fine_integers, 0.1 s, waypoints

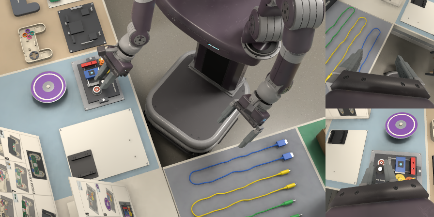R 450 -161 70, 62 -20 -76, -31 -95 -1, 26. L 342 285 105, 66 -14 -74, -28 -96 -7, 94. Base. Camera 938 395 1521, -34 -21 -92, -61 79 4
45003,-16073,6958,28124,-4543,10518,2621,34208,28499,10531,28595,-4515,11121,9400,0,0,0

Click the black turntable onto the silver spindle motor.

44750,-16432,6101,28059,-4750,10516,1634,34181,28488,10568,28603,-4522,11132,9400,54,-18,1
